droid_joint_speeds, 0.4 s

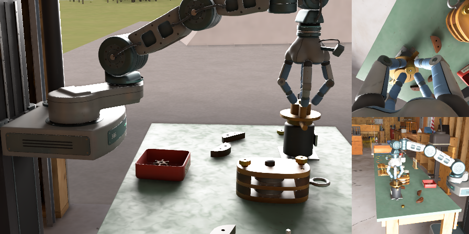R joints -48 61 54 35 -33 91 -157, 675 50 170, 0 -1 -100, -100 4 0, 35, tips 0 -27 158, 27 0 157, 0 27 157, -27 0 157. Torso joints 575. Base. Camera 549 -1211 449, -16 95 -26, 99 17 0

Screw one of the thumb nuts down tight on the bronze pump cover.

[0.29, -0.25, -0.01, 0.01, -0.82, -0.02, 0.00, 0.78, 0.000, 0.000, 0.000, 0.000, 0.000, 0.000, 0.000, 0.000, 0.000, 0.000, 0.000, 0.000, -0.001, 0.000, 0.000, 0.000]
